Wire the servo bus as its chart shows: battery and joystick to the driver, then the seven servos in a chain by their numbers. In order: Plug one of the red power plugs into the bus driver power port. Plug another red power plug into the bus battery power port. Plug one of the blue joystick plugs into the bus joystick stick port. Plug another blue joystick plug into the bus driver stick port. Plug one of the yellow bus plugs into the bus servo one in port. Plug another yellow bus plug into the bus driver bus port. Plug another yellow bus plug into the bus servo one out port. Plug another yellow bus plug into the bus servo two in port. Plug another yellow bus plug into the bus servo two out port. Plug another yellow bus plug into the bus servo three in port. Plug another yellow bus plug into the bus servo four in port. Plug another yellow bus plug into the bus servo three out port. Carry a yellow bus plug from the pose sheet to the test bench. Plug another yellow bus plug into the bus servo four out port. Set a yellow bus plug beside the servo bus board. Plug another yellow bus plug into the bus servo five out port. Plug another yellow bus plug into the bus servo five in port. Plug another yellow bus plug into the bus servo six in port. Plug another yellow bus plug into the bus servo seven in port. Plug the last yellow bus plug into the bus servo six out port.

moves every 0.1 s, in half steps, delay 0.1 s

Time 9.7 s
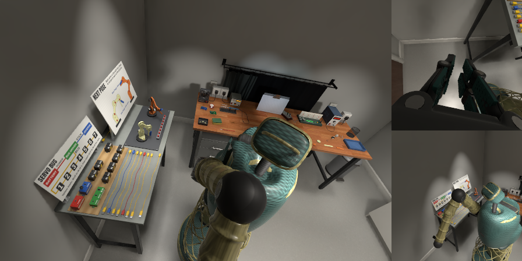C544 R482746260450582527548500588018e540599302

B500500435
R500498504 B500500430
B500500425
B500500422
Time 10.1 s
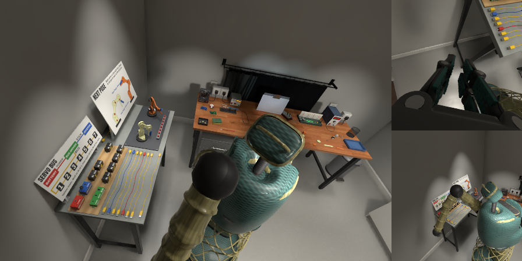C544 R460747286457582537565500576018e526599315

B500500419
B500500417
B500500416
B500500416
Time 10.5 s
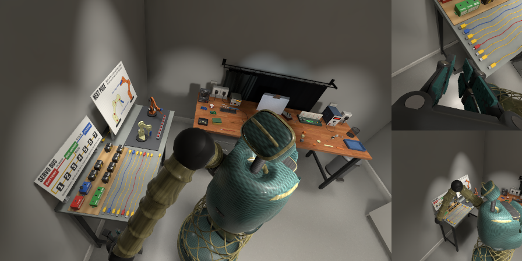C544 R442747323467582546581500558018e513599335

B500500416
B500500416
B500500418
B500500421
